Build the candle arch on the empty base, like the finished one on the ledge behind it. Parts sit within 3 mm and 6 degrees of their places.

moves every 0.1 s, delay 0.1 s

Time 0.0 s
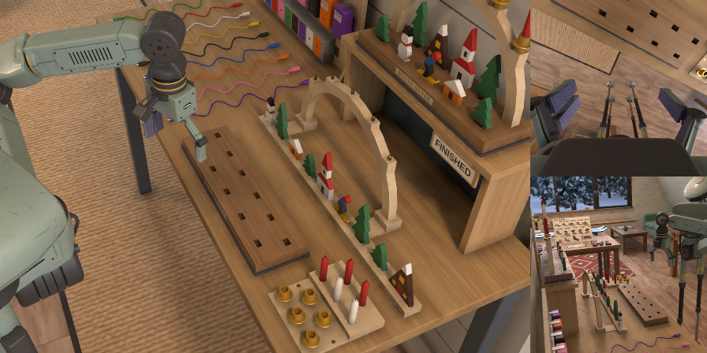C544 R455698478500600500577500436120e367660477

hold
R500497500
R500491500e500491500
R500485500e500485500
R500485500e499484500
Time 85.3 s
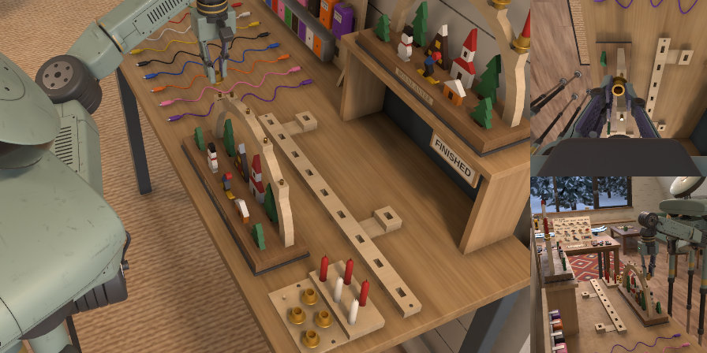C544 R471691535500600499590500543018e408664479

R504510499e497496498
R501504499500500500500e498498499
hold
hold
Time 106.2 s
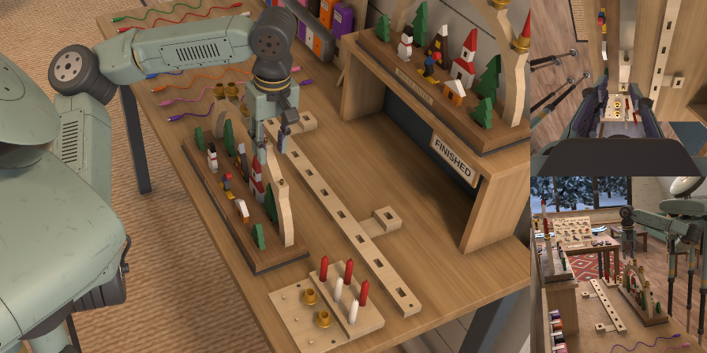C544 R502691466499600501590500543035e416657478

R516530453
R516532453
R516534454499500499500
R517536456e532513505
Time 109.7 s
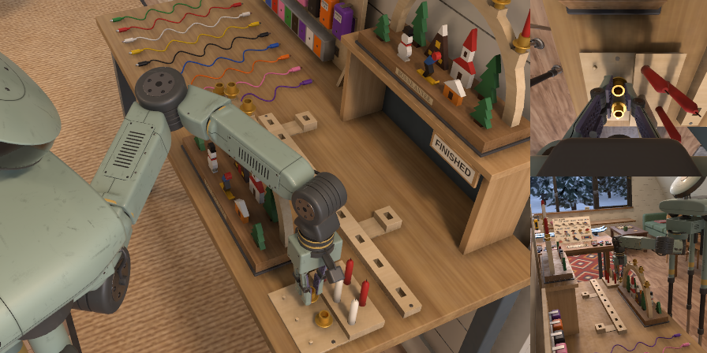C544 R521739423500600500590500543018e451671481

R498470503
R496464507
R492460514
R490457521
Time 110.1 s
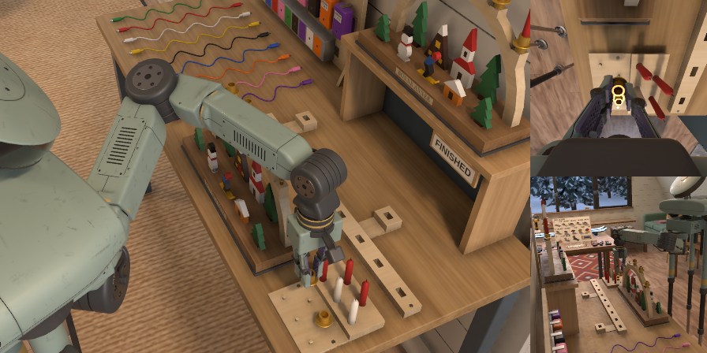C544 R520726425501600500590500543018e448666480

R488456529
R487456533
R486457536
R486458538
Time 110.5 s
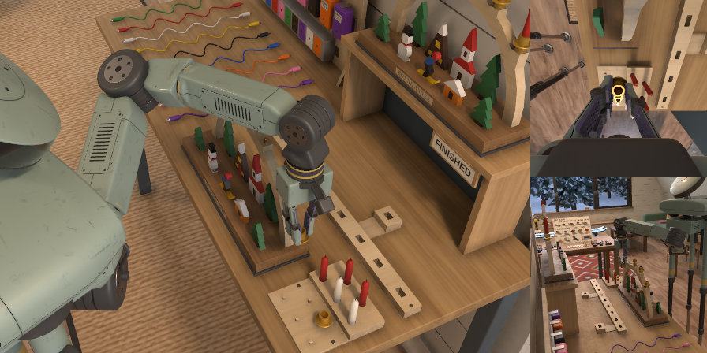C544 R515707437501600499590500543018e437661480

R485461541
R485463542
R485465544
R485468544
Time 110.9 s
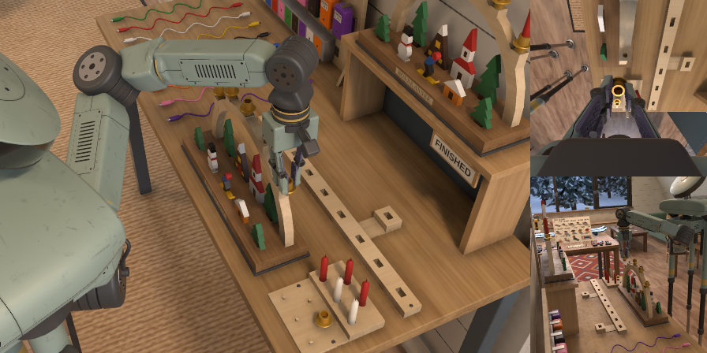C544 R508691454501600499590500543018e427659479

R485475542
R485480542
R487488538e488497498
R489495532e486491494
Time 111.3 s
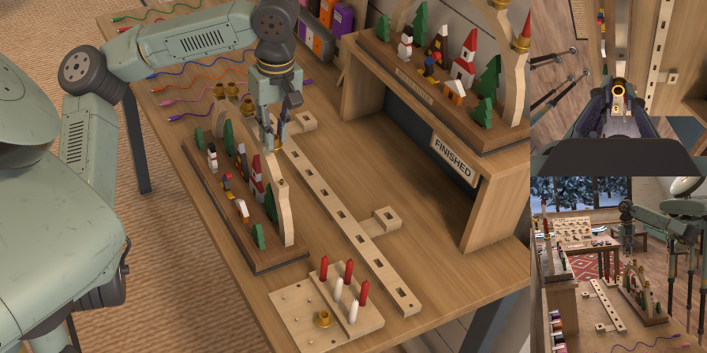C544 R502681471500600499590500543018e420658479

R492503524e487492495
R494507516
R497506508
R499503503
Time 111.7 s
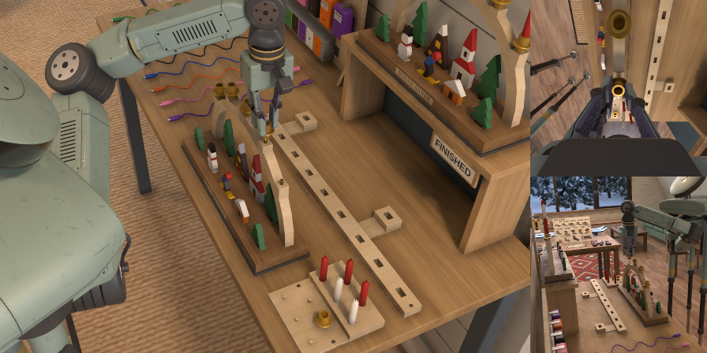C544 R499682480500600500590500543018e416656477

hold
hold
R500501500
R500503499
R500505499
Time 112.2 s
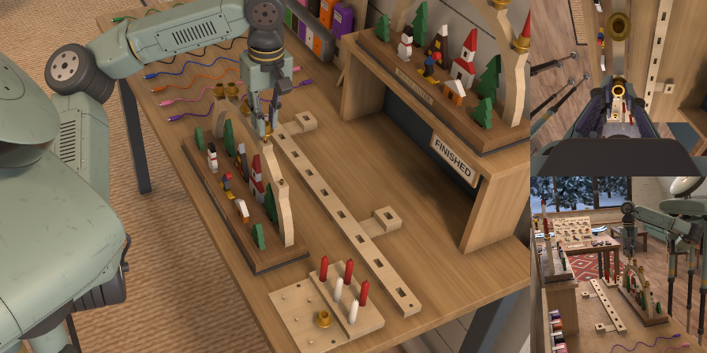C544 R499683480500600500590500543018e415657478

R501505500
R500505501
R500505500
R500505500
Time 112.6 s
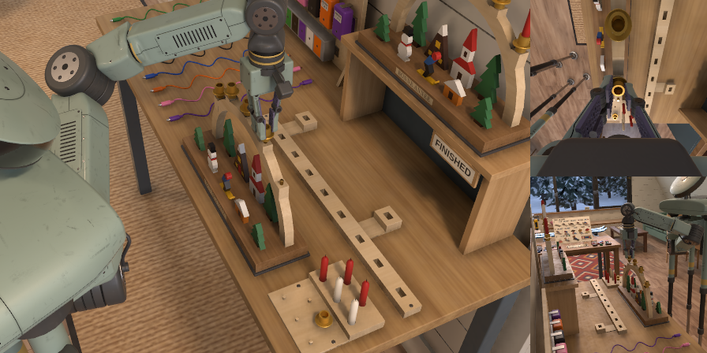C544 R499685480500600500590500543018e415658478

R500505500
R500504500
hold
hold
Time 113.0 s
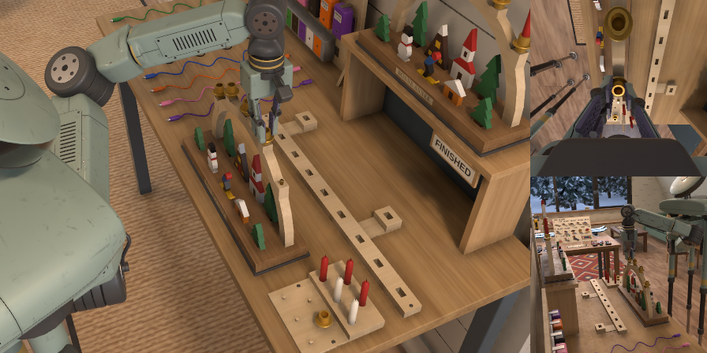C544 R499687480500600500590500543018e414659478

hold
R500500500500500500510
R500500500500500500508
hold
hold
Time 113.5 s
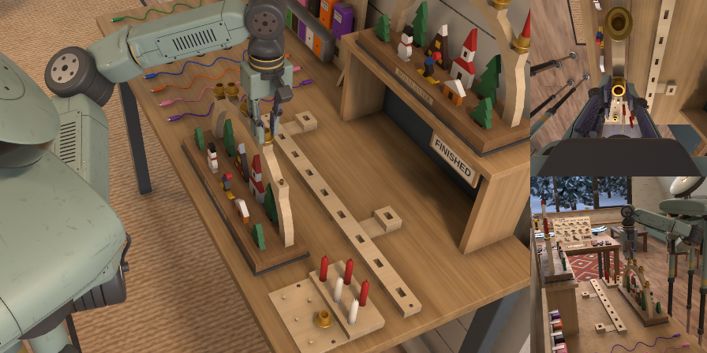C544 R499687480500600500590500543026e414659478

R502498495500500500509
R506494486
R510494475
R513500467
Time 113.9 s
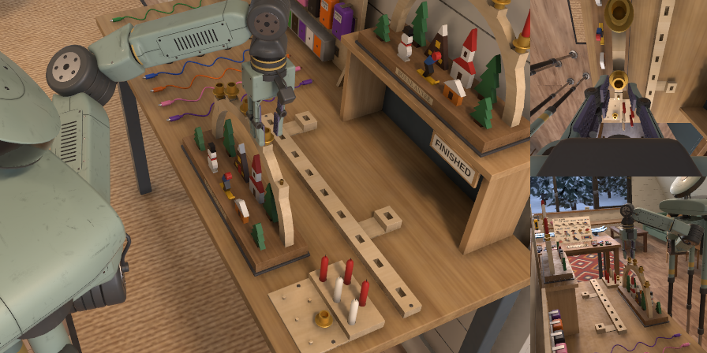C544 R500685476500600500590500543034e415658478

R515509461
R516516456
R516521452
R516525451
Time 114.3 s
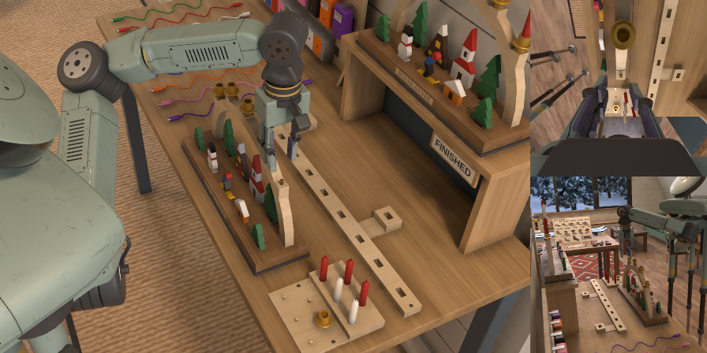C544 R506690460500600500590500543035e421655478

R516528450
R515530451e529507503
R515531452e535515505
R515532455e536513502
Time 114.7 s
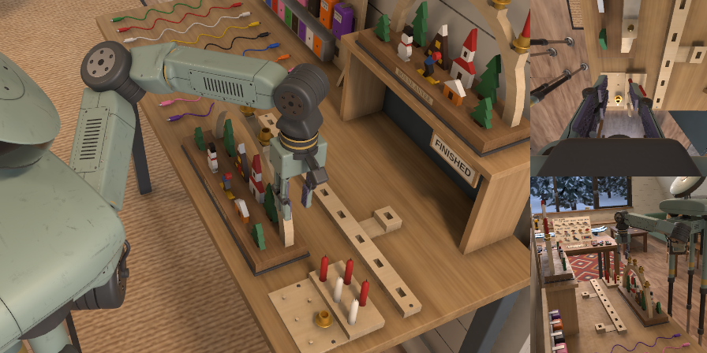C544 R513701440500600501590500543035e431656478

R516534455e536507498
R515536456e540514498
R515536460e542524499
R515538464e540523497
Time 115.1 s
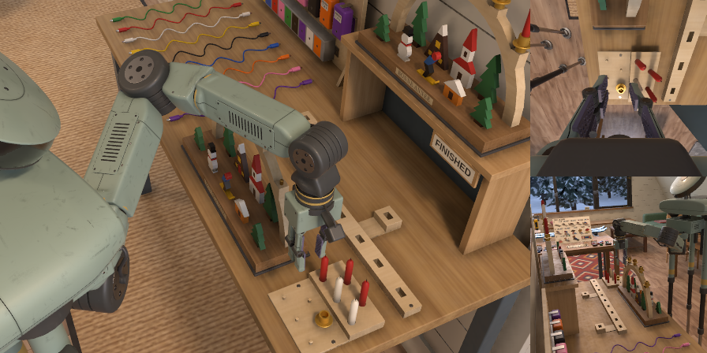C544 R519715422500600500590500543035e447660478

R515536471
R513534478
R512532487
R509526497
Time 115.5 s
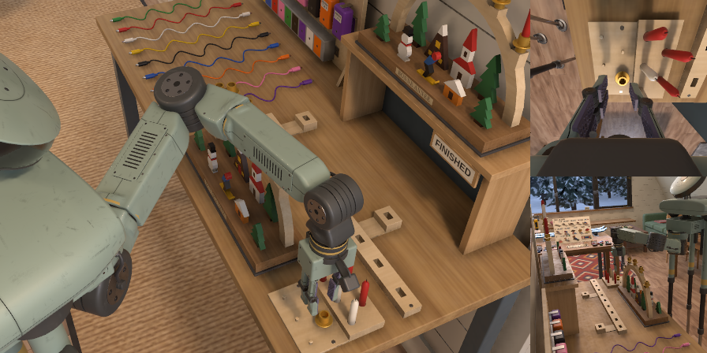C544 R525730411500600500590500543035e462668476

R505518502
R502508502
R500502501
hold
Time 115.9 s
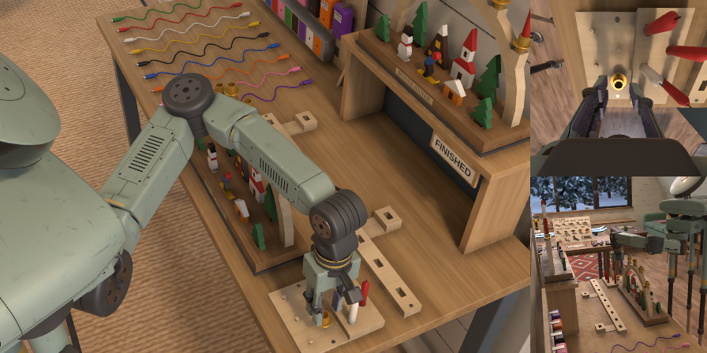C544 R527736411500600500590500543035e464671476

hold
R500506500500500500492
R500512500
R500514500
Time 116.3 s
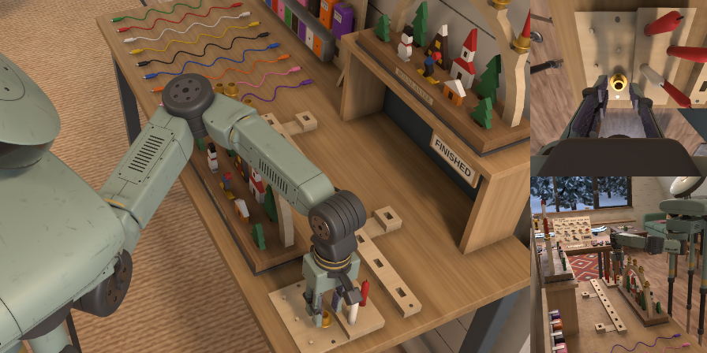C544 R527738411500600500590500543033e464671476

R500510500500500500470
R500505500
R500502500
hold
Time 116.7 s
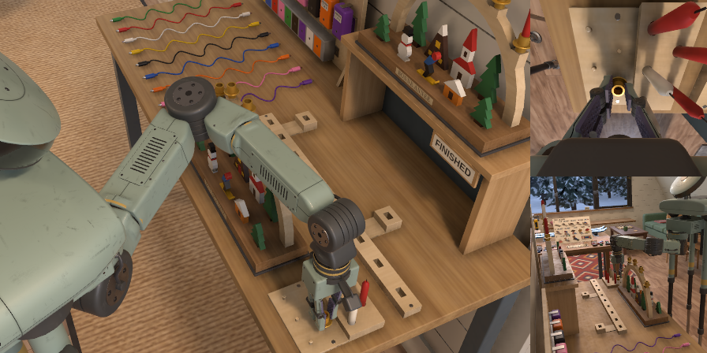C544 R527741411500600500590500543019e465673476

hold
hold
R500500500
R500495500
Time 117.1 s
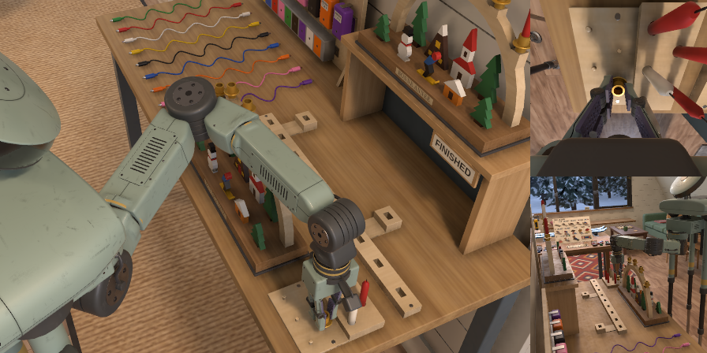C544 R527741411500600500590500543018e465673476

R500489500
R500482500
R500477501
R498471503
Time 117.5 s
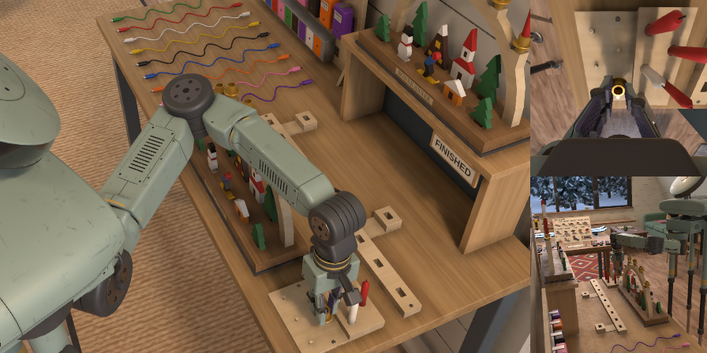C544 R527736411500600500590500543018e464672476

R495466507
R492462515
R490460524
R487460531
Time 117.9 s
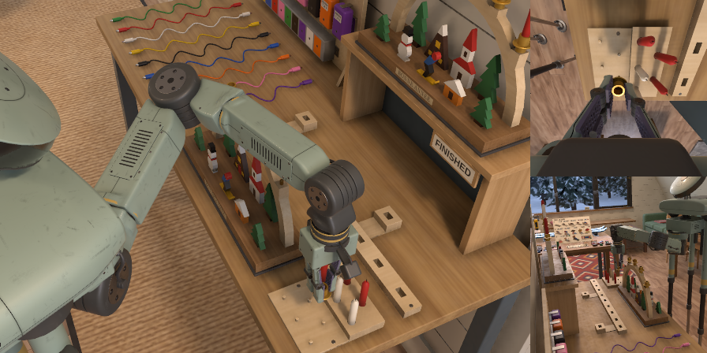C544 R524722415500600500590500543018e459666476

R486461536
R485463541
R484466544
R484469546
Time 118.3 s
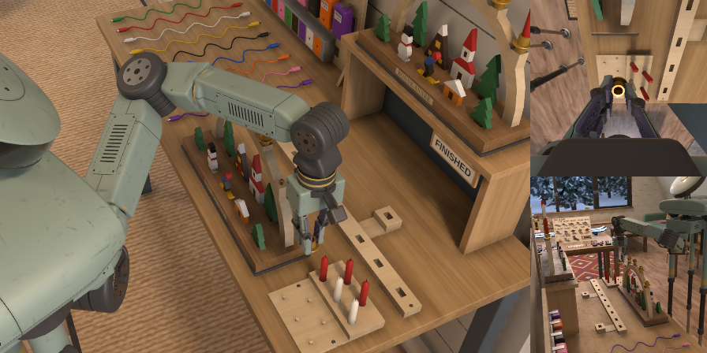C544 R518706430500600499590500543018e446662479

R483471547
R484477545
R485482543
R487490540e475494498
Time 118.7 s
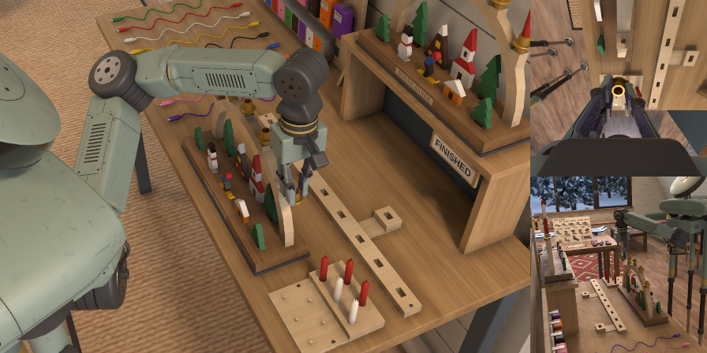C544 R512695449500600499590500543018e433662481

R488496535e476492497
R491503525e482496498
R494507517e489504501
R498507508
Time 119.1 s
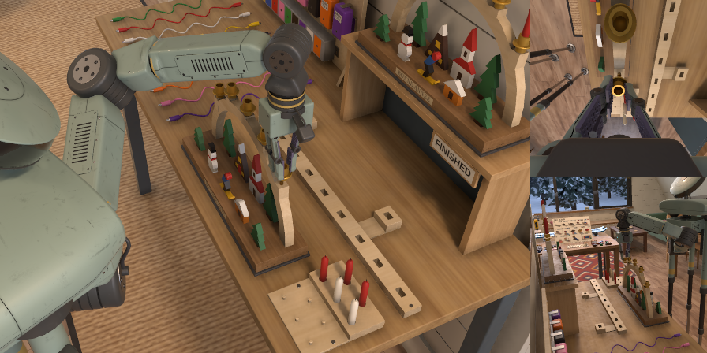C544 R507694462500600500590500543018e424661480

R499503503
R500500500
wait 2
R500502500
R500504500
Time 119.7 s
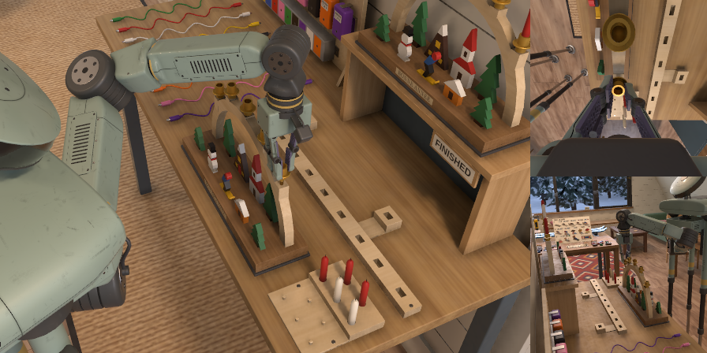C544 R507695463500600500590500543018e423662480

R500505500
R501505500
R500505500
R500505500
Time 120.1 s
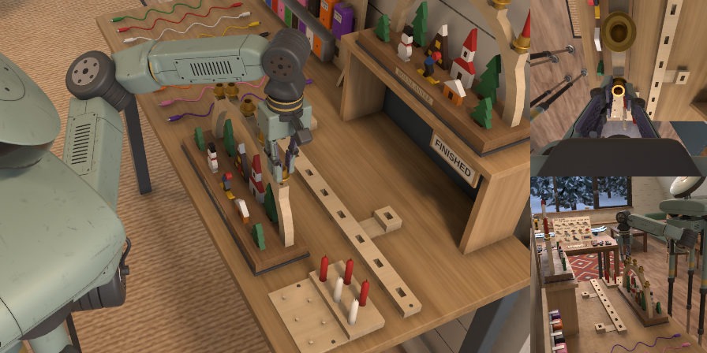C544 R507697463500600500590500543018e422663481

R500504500
R500504500
hold
R500501500
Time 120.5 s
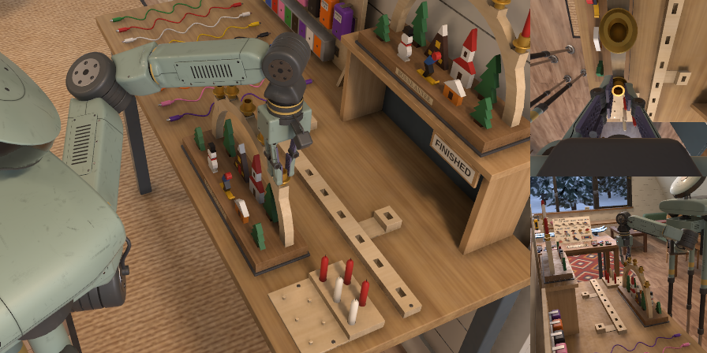C544 R507699463500600500590500543018e422664481

hold
hold
R500500500500500500510
R500500500500500500508
hold
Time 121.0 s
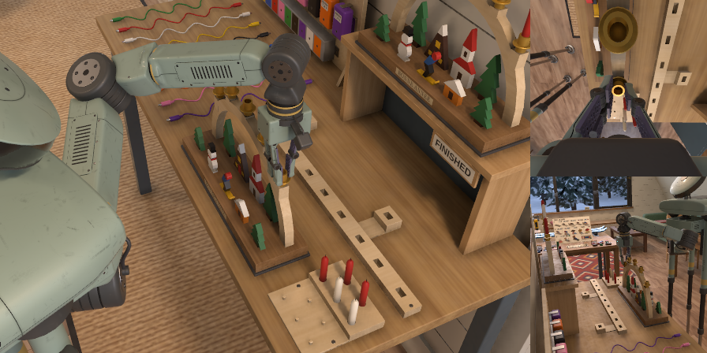C544 R507699463500600500590500543019e422664481

hold
R500495499500500500503
R501487497
R502482495
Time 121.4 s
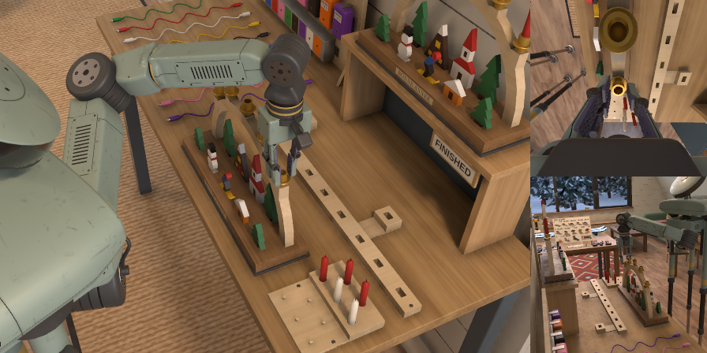C544 R507698463500600500590500543027e422663481

R504483494
R505489493
R507495492
R508500490
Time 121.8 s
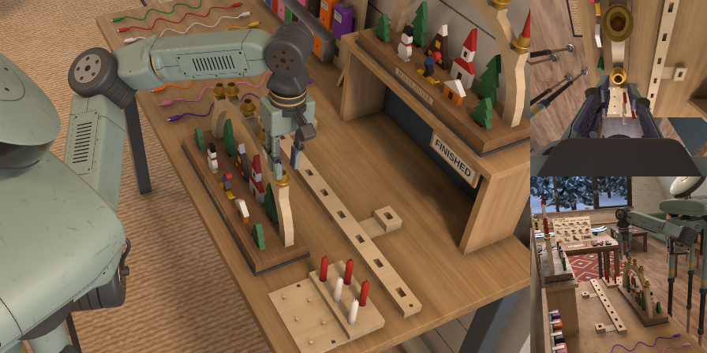C544 R508692461500600500590500543029e425660480

R508504489
R509508488
R510512488
R511514487
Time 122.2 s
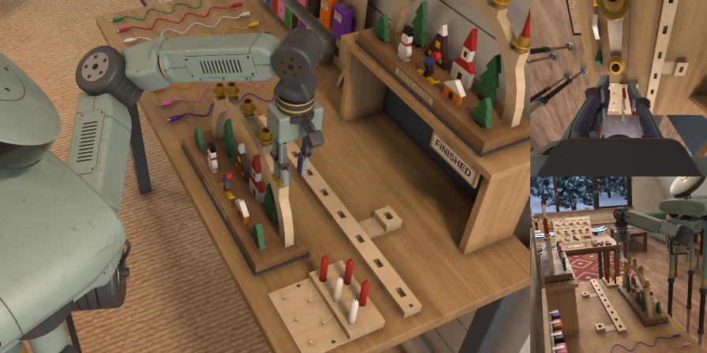C544 R511693456500600500590500543029e428659480

R510516485
R511517484
R512519484
R512520484
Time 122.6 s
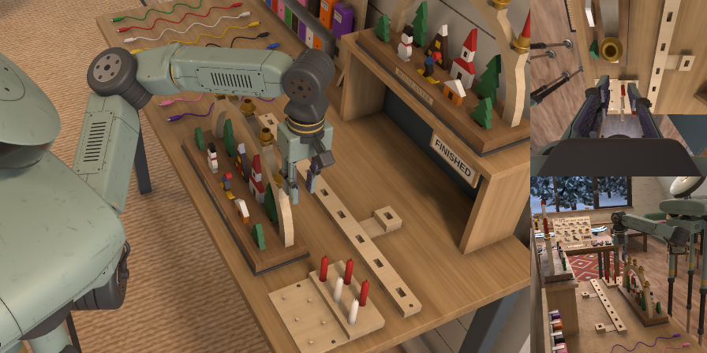C544 R516700450500600500590500543029e433660480

R512521484
R512520484
R511520484
R511521484
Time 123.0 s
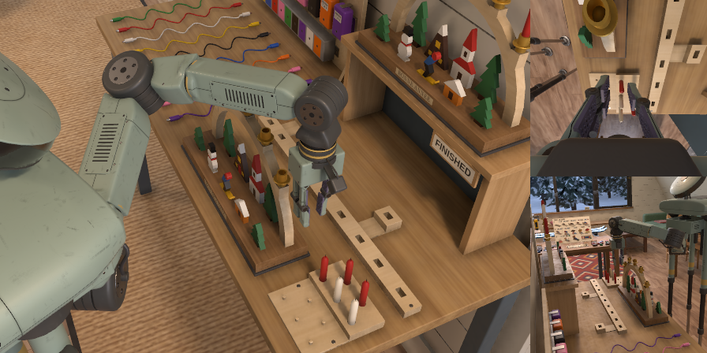C544 R521708444500600500590500543029e440662480

R510520485
R510518486
R509516488
R508514489
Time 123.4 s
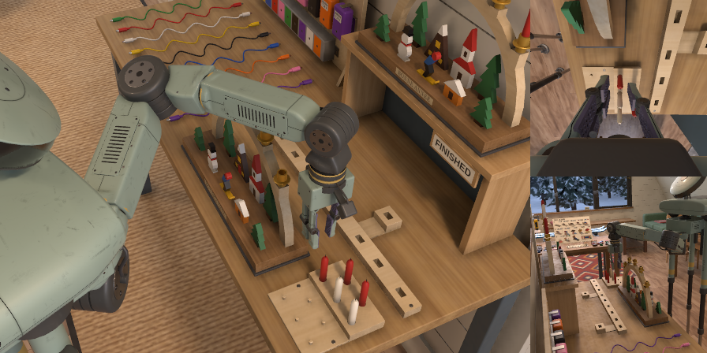C544 R525716438500600500590500543029e446665480

R506511492
R503507495
hold
R501500499
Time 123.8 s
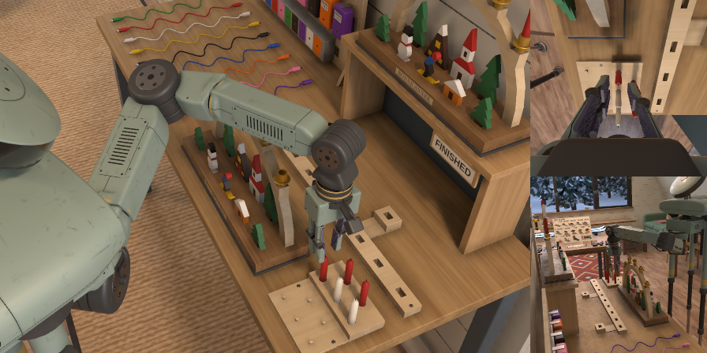C544 R528721434500600500590500543029e450666479

hold
R500500500
R500507500
R500518500
R500530500500500500490
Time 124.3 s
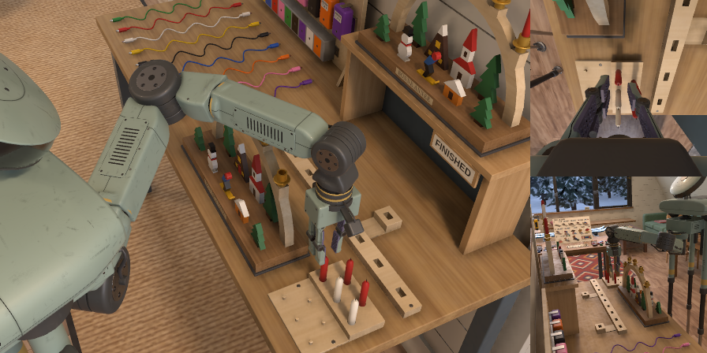C544 R528723434500600500590500543029e450666480

R500539500
R500537500
R500526500
R500515500500500500481
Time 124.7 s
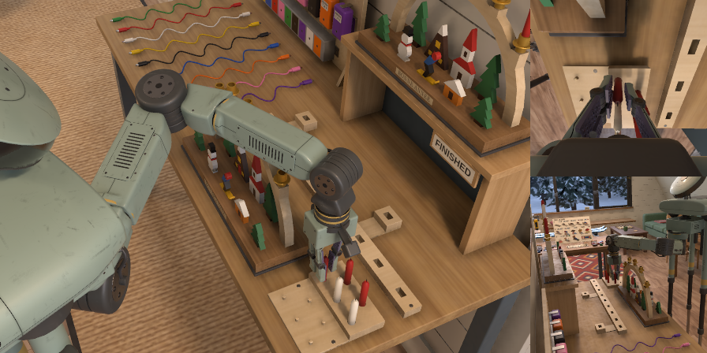C544 R528737434500600500590500543019e451673481

hold
R500502500
hold
hold
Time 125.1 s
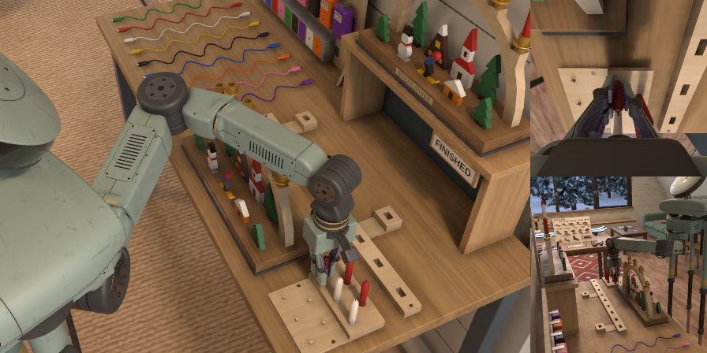C544 R528739434500600500590500543012e451674482

hold
R500497500
R500491500
R500483500
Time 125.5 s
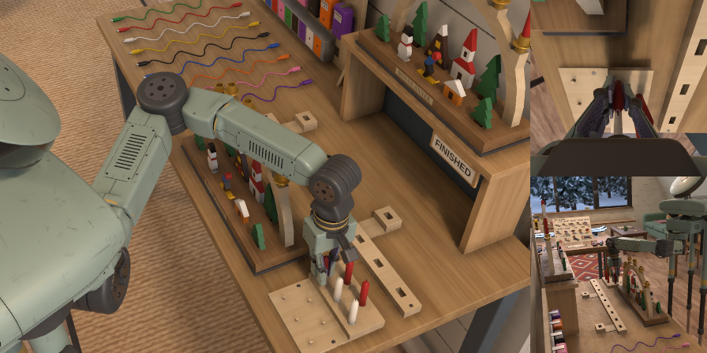C544 R528739434500600500590500543011e451674482

R500476500
R494472502
R484470506
R473468511
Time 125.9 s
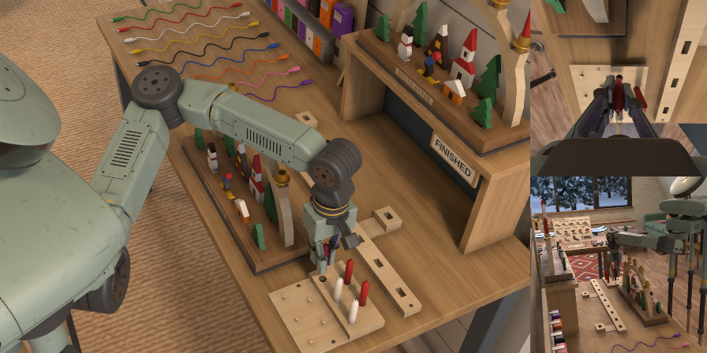C544 R527729435500600500590500543011e450670481

R464467515
R459467519
R456468522
R456471526
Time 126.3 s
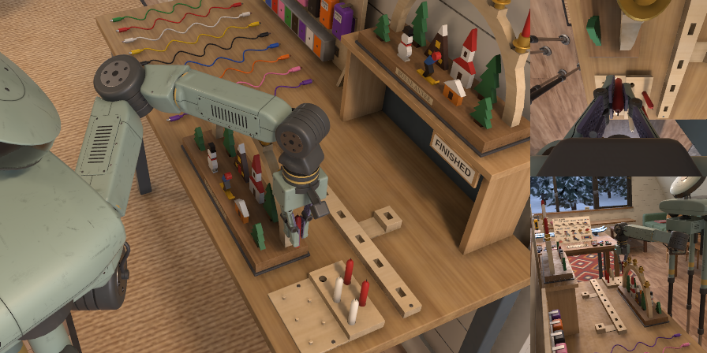C544 R512715441501600500590499543011e434665482

R458473529
R459474533
R462475538
R465477542e455491486
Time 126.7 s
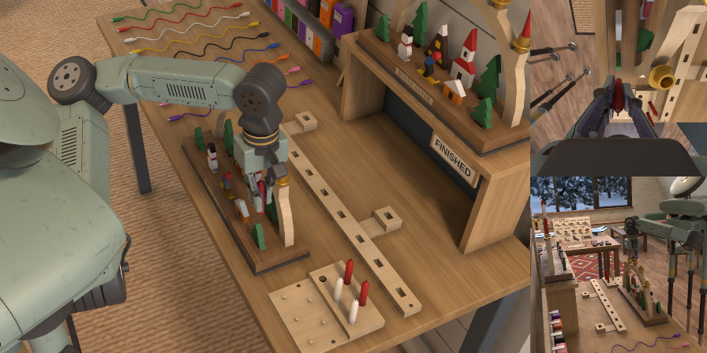C544 R495704453501600500590499543011e413665481

R467478545e459489484
R470480546e467493486
R472481548e472491485
R475482550e479490487
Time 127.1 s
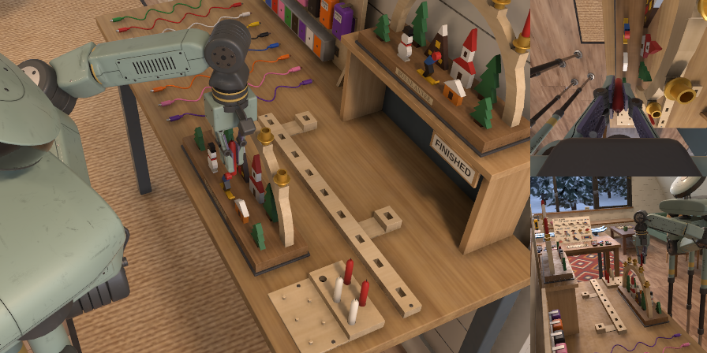C544 R482695471500600499590500543011e397663475

R475482552e486494491
R478484554e493499496
R481487554e497489493
R484487556e504487496
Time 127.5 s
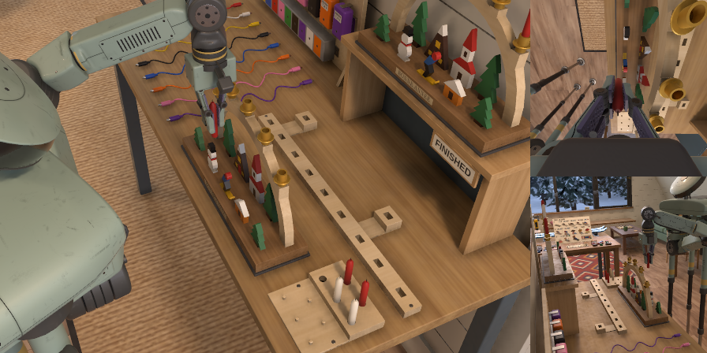C544 R472688492500600499590500543011e391661471

R488489556e511492502
R494493557
R500498558
R506502554
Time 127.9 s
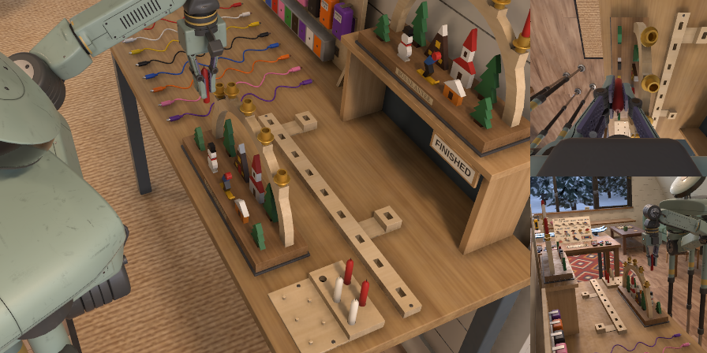C544 R467684515500600499590500543011e394658472

R512506548
R514508538
R513510526
R508508514
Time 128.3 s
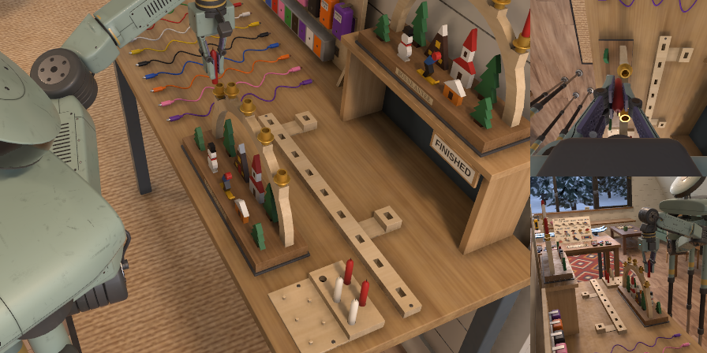C544 R471686533500600499590501543011e408659477

hold
R502501501
hold
hold
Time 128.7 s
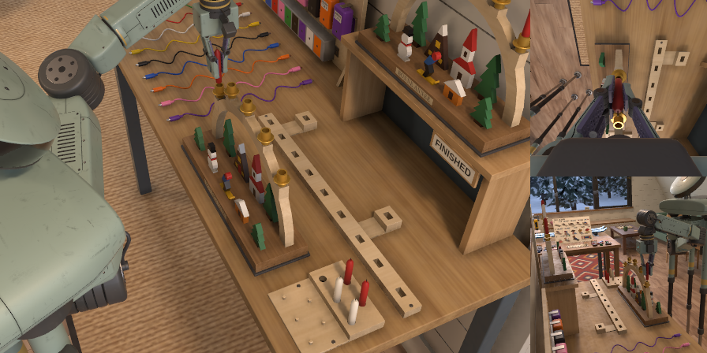C544 R472688535500600500590500543011e411660478

hold
R500501500
R500503500
R500505500
R500506500
